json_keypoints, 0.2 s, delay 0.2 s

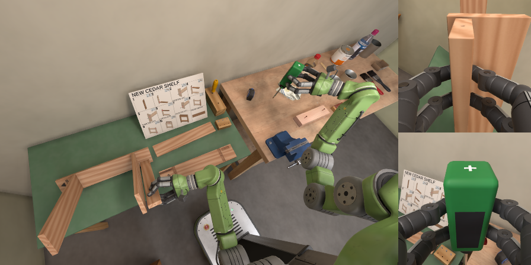R 554 -368 489, 86 38 -33, 41 -91 4, 34, tips 19 -21 144, 18 29 147, -18 28 147, -18 -22 143. L 449 344 260, 27 94 -19, 74 -7 67, 9, tips 19 9 146, 18 -15 146, -18 -15 146, -18 10 145. Base. Camera 318 303 1035, 32 -31 -90, -51 -85 11
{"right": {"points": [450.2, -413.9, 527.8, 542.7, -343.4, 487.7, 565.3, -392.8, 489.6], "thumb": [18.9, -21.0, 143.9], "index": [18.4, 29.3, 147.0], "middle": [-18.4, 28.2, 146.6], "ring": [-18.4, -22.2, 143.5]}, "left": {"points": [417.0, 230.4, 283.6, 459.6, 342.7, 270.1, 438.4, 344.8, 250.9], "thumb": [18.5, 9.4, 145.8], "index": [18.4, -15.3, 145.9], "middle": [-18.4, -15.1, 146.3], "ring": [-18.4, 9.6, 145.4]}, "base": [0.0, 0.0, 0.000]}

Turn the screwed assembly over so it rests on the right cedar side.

{"right": {"points": [449.9, -414.1, 528.3, 545.5, -350.4, 488.5, 561.9, -386.1, 489.9], "thumb": [18.8, 17.7, 121.0], "index": [16.4, -28.7, 109.0], "middle": [-20.4, -28.8, 109.7], "ring": [-20.4, 28.7, 103.6]}, "left": {"points": [474.7, 223.5, 324.5, 511.0, 336.3, 303.3, 494.1, 338.0, 292.7], "thumb": [18.6, -25.7, 121.7], "index": [18.4, 32.7, 108.4], "middle": [-18.4, 34.2, 107.9], "ring": [-18.4, -34.5, 110.9]}, "base": [-0.1, -0.2, 0.000]}
